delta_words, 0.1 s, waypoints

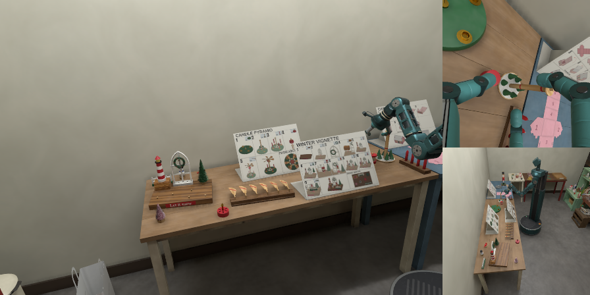R 856 555 1481, 21 71 67, 94 -34 7, 64, tips 0 -41 152, 35 20 152, -35 20 152. Base. Camera 783, -4 36 93, 100 10 0

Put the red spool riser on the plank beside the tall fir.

R right 4 down 104 away 4 tipaway 1 open 1t500500500i500500500m500500500 B500500501
